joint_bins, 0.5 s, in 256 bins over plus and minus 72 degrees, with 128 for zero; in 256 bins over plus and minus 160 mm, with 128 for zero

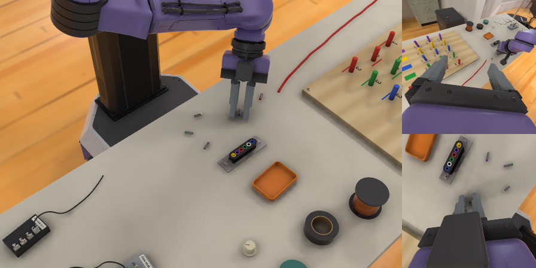R joints 86 25 77 96 22 113 -92, 538 -122 818, 32 -38 -87, -77 -64 0, 18. L joints 134 95 50 134 82 42 -14, 488 223 1026, 64 -58 -50, -67 -74 -1, 94. Torso joints 696. Camera 1008 -647 1606, -47 42 -78, 65 76 2

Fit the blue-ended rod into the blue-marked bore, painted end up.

128 132 133 129 135 126 124 59 128 128 128 128 128 128 128 255 128
